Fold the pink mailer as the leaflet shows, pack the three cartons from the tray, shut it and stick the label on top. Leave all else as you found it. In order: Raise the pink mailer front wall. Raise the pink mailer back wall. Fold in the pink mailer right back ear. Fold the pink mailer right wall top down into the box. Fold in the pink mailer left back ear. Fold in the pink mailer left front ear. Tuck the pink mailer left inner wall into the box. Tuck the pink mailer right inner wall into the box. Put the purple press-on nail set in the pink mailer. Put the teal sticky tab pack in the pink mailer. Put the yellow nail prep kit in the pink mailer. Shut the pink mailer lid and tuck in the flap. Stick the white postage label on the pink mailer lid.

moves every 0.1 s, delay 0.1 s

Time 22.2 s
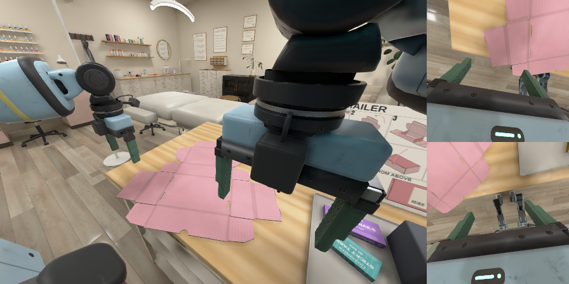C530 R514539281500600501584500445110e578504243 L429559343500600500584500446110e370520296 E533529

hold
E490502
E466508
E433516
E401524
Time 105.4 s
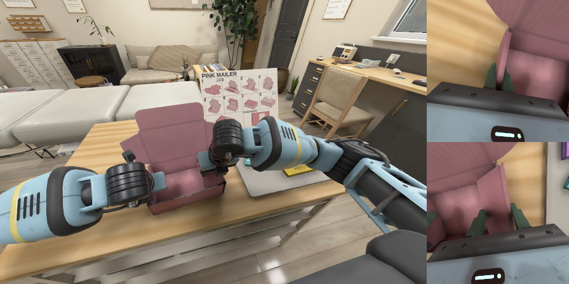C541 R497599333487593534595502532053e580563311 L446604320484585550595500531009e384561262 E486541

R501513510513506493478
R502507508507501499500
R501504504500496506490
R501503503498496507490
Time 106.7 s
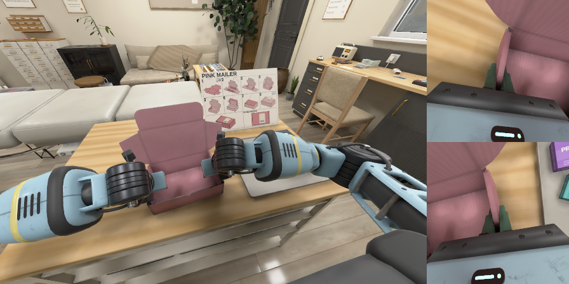C541 R499604338485587548595498532009e584565310 L445604320483585549595500532009e384561262 E486541

R499505502506500502510
R499510504512501502504
R500513504510502501500
R501508502504502500500
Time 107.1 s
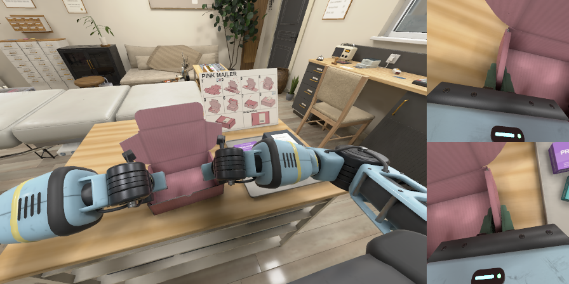C541 R499606339485581557595497531014e584566309 L446605320484585550595500531009e384562262 E486541

R502511501
R502514501501502498500
R502516501
R501517501
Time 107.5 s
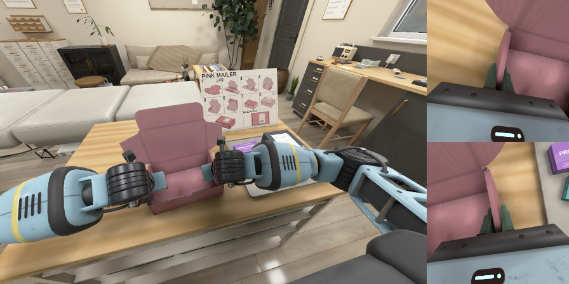C541 R499606339485580557595497530014e584567309 L445605321484585550595500532009e384562262 E486541

hold
hold
R502516502503502498500
R503516502504503497500
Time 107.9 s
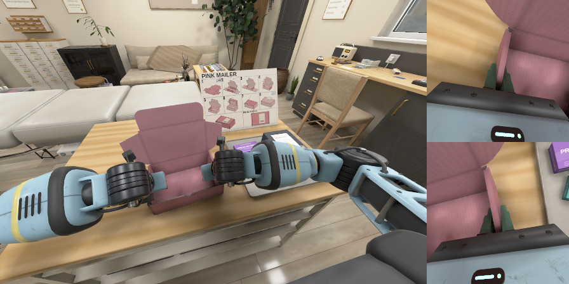C541 R498607339485581556595497530014e583567309 L445605321484585550595500532009e384562262 E486541

R504516502504504496500
R504516502504504496500
R503516502504504496500
hold
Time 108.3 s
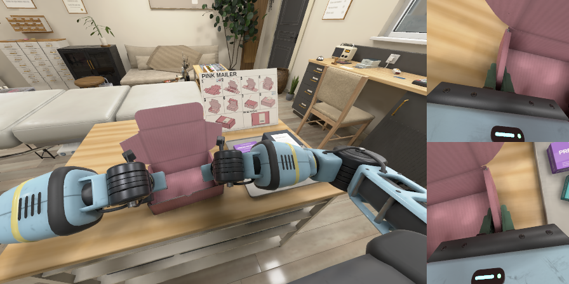C541 R499606339486581557595495530015e583567310 L446605320484585550595500532009e384562262 E486541

hold
R503513502503503498492
R502511502503502499492
R501508502503501500493
R500506501503500500494
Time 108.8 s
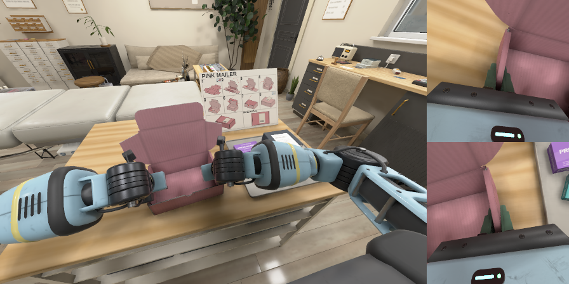C541 R499606339486581557595496530013e584567309 L446605320484585550595500532009e384562262 E486541

R500506501503500500494
R500506501503500499495
R500508501
R500511501
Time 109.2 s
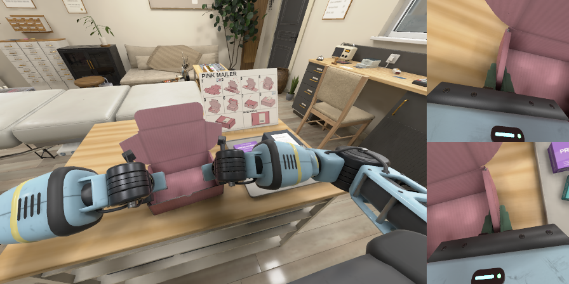C541 R499606339484581556595497530010e584567309 L445605320483585550595500532009e384562262 E486541

R500513501
R500515501
R500516501
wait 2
R501516501503502498506
R501516502503502498510
R502517502504503497504
